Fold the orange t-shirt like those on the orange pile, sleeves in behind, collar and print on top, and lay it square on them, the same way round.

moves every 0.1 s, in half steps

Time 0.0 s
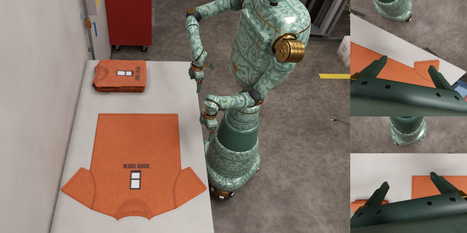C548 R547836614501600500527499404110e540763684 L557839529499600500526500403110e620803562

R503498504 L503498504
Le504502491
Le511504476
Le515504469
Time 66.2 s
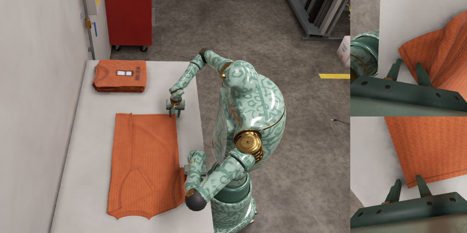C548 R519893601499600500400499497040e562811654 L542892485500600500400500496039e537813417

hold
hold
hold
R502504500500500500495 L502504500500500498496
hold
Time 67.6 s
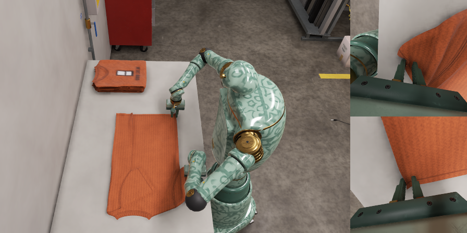C548 R519893601499600499400499496017e562811654 L542892485499600500400499496019e537813417

hold
R502504500500500498490 L502504500500500498493
R502504500500500498490
hold
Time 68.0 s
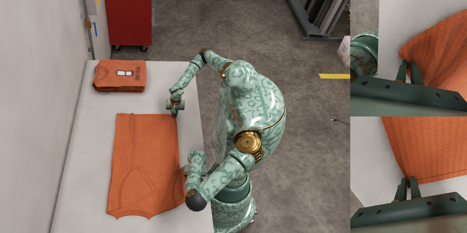C548 R519893601499600500400499496011e562811654 L542892485499600500400499496012e537813417

R502506500500500498503
R502506500500500498494 L502502498498500498494
R502504500500500500493 L502504498498500498494
R502504500500500500495 L500504500
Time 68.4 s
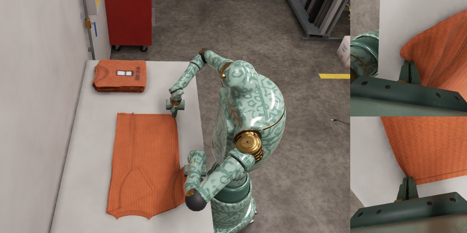C548 R519893601499600500400499496004e562811653 L542892485500600500400500496004e537813417

hold
R502506500
hold
hold
R502504500
hold
hold
hold
R502506500
hold
hold
R502504500
hold
hold
R502506500
hold
hold
R502504500 L500506500
L500504500
hold
hold
R502506500
hold
hold
R502504500
hold
hold
R502506500
hold
hold
R502504500
hold
hold
R502506500
hold
hold
R502504500
hold
hold
R502506500
hold
R502504500
hold
hold
R502506500
hold
hold
R502504500
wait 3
R502502500 L500496498
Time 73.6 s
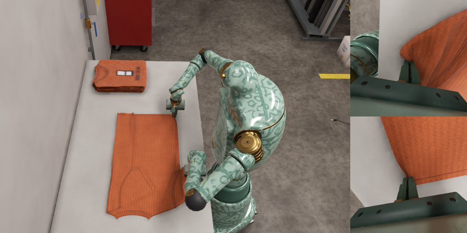C548 R519893601499600500400499496003e562811653 L542892485500600500400500496004e537813418

R502498500 L500488498
R502494500 L498478498
R500490500 L500470500
R500486502 L498464498
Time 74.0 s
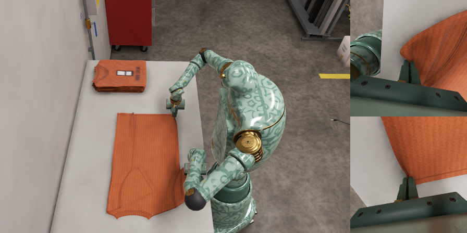C548 R519891601500600500400500496003e562810654 L542887485500600500400500496004e536811417

R500484502500500498500 L497460497
R498482502 L494456499
R498480502 L494452499
R494476501 L488448497500500500500
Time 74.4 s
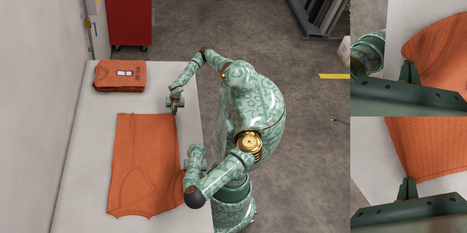C548 R518887602500600500400500496003e562809654 L541877485500600500400500496004e535804415

R490474500 L482446498
R484472500 L476444499
R482472500 L470446497
R478474499 L466448499
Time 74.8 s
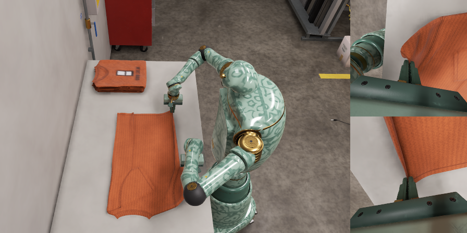C548 R515881602500600500400500496003e560807654 L535865484500600500400500496004e534795414

R478478499 L462454498
R475480501 L455456498
R473482500 L451460497
R471484500 L445464498
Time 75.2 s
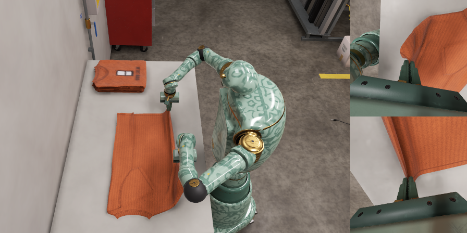C548 R509877602501600500400501496003e558806653 L525856484500600500400500496004e533787413

R471486500 L443470498
R469486499 L441474497
R469488499 L441480497
R469490499 L439486497
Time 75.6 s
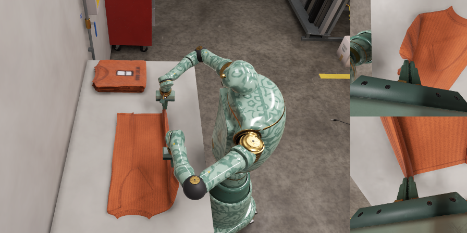C548 R503875602500600500400500496003e554807651 L514851483501600500400501496004e533783414

R469492499 L439490499
R469492499 L439492499
R472496498500500500500 L439494499
R472498498501500496500 L437500498
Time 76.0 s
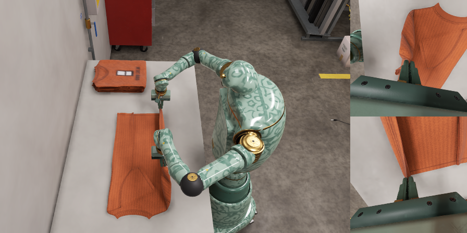C548 R496874601501600500400501496003e550807649 L499849483501600500400501496004e530783417

R472502498500500492500 L437506496
R471504500500500490500 L437512496
R471506500501500488500 L439514499
R474506498501500488500 L441518499
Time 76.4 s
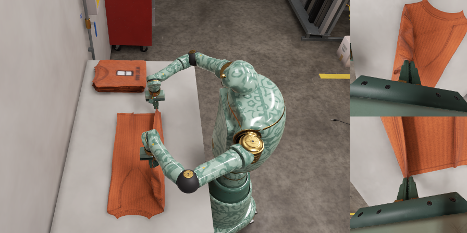C548 R490875601510600500401510496003e543809644 L486851482501600500400501496004e527786422

R474508498500500490500 L443520498
R474510498500500490500 L445526498
R476512499500500490500 L447530499
R478512499501500488500 L447536499
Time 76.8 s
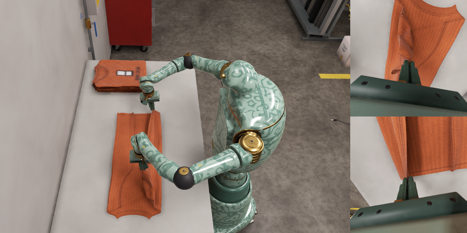C548 R484877601518598500402518497003e536809638 L474857481501600500400501496004e523790429

R478514499501500488500 L449538499
R478516499500500490500 L453542500
R478516499500500490500 L455544498
R482518500500500490500 L457546499
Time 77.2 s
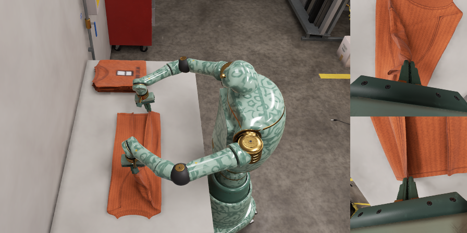C548 R480881601525597500403525497003e530810630 L465865481501600500400501496004e521797437

R482520498502500490500 L459548499
R484522500502500490500 L463550500
R486522499500500490500 L465550500499500504500
R488518499500500490500 L471546500
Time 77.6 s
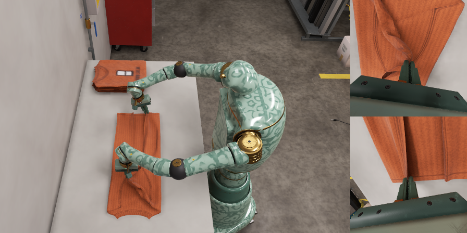C548 R476886601534594501406534497003e524812621 L456877481501600500400501496004e519804448

R490516500502500490500 L478540499
R492514498502500492500 L482534500
R496512499501498494500 L485530501
R498510502499498496500 L487526501
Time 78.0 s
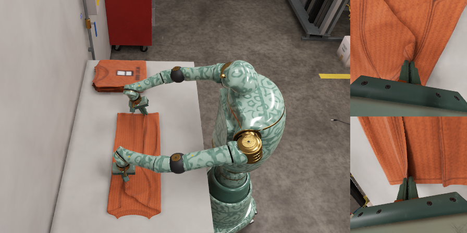C548 R474889601540592502408540497003e520813611 L453884480501600500400501496004e519809458

R498508502499500496500 L490522500
R498508498501500496500 L492516500
R498504498503500497500 L496512501
R500502500 L500508500
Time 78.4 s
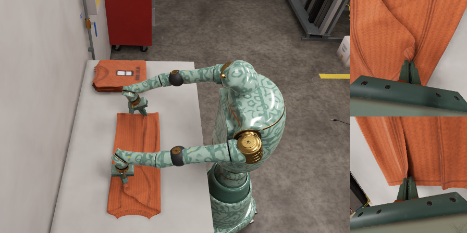C548 R474890601543590502410543497003e518814604 L451887481500600500400500496004e519810469

R500500500500500500500 L500502500
hold
hold
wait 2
R502498500500500500522 L500500500500500500521
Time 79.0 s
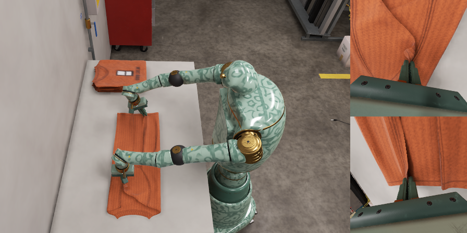C548 R474891601542591502410542497003e518814603 L451887481500600500400500496004e520811471

Le499500496
hold
hold
hold
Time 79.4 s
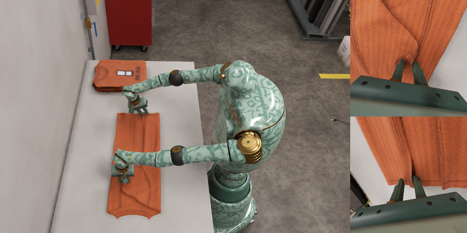C548 R474890601542591502410542497025e518814604 L451888481500600500400500496025e519811470

R500500500 L498498500502500502500
R498498500500500502500 L494498499501500504500
R496494499 L488496497500500508500
R496492501499500504500 L486494499500500510500
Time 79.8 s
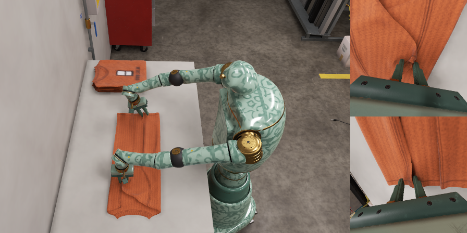C548 R473890601542591501409542497025e518814604 L450887480497600500400497496025e519810466

R496488501499500506500 L482490500499500512500
R496484501501500506500 L482488500499500514500
R496480499500500508500 L482484500500500516500
R498476498500500510500 L484482500501500515500
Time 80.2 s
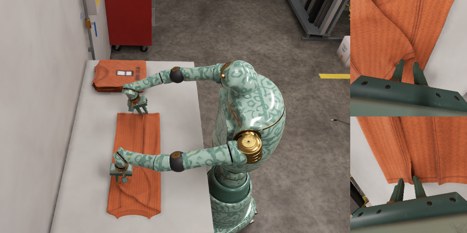C548 R472887601537593501407537497025e519812610 L446885480487599499401487496025e518809459

R498470498499500512500 L483474502501500515500
R498466498499500514500 L483468504499500514500
R501464494499500514500 L485464503499500512500
R502464492499502514515 L489462506499502512515
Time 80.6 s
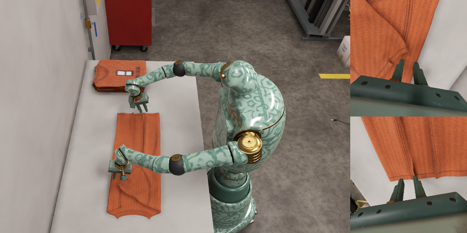C548 R472881600528596501404528496025e523809621 L442879481477597499403477496025e518805454

R502464490498508516500 L494462507498508510500
R505464489500514516500 L498462510496514507500
R509464488500518516500 L501462513494516507500
R511464486500518516500 L505462515494518507500
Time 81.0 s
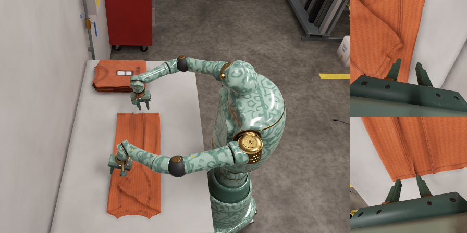C548 R472873597516599500401516505040e528807629 L441871483471596499404471505040e518800449

R514464483500518516500 L509464516495518505500
R519462480500520516500e526502528 L511464517495518505500
R521462478500520516500 L514462520494518507500
R524464477500518516500 L516462520494516507500
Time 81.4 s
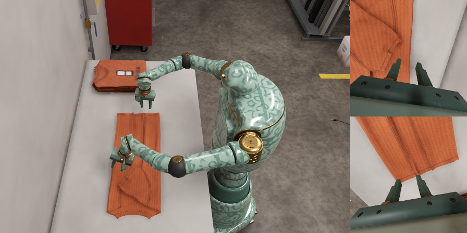C548 R476865593503600499402503519040e533807636 L443863487466594499408467519040e518795445

R523468479501516515500 L516466520495516505500
R520470482501514513500 L517470518495514503500
R516476485500510508500 L513476515497510503500
R513482488499508506500 L512484511497506503500
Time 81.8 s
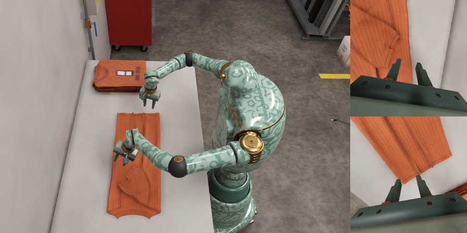C548 R480859589494600500404494528040e536806639 L446857490463593499411465528040e518791443

R508492492499504504500 L507492506
L503496503500502500500
hold
hold
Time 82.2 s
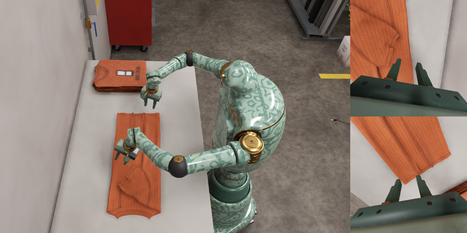C548 R481858588491600499405492531040e537806640 L447856492462593499412464531040e518791442

hold
B501495498
B502485493
B502475488
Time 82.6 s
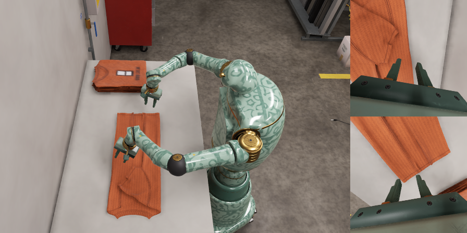C548 R481858593491600500406492532040e537806643 L446856497462593500412464532040e517791446

B502465484
B503457481
R502498502 B504450478
B504445475
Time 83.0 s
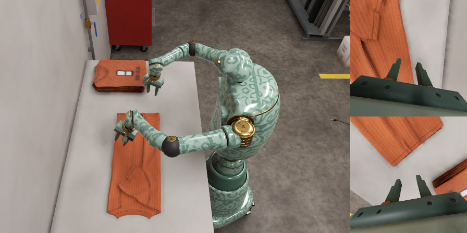C548 R483858620491600500408492537040e542806664 L443856526462593502414464537040e511791468

B504442473
B505440473
B504442474
B504445475
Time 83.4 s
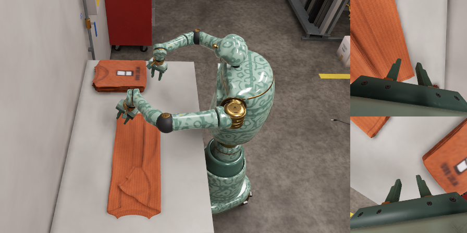C548 R489858654491600500411492545040e551806693 L441856564463593505417464544040e504791500

B504451478
B503458481
B503466484
B502477489
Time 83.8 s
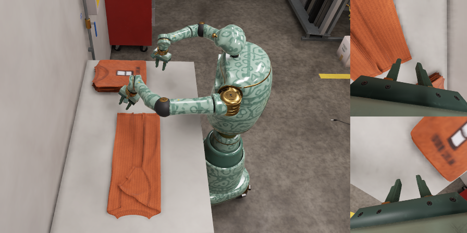C548 R494858677491600501413492549040e558806714 L441856589463593506420464548040e501791524

B501487494
hold
hold
hold
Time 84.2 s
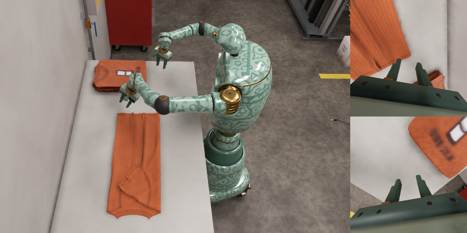C548 R495858679491600501414492550040e560806718 L441856592463593507420464548040e501791529

hold
hold
hold
hold
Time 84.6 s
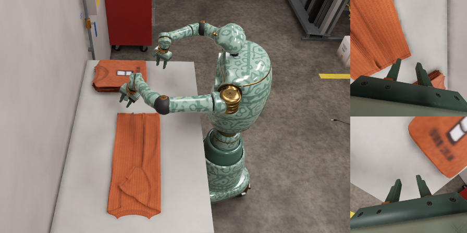C548 R495858679491600501414492550040e560806718 L441856592463593507420464549040e501791529

R500500488500504502505 L500500502498504500505
R500500474498508504500 L498502504496506502500
R498502458496510504500 L496504506494510504500
R496502448496514506500 L496506506492512504500
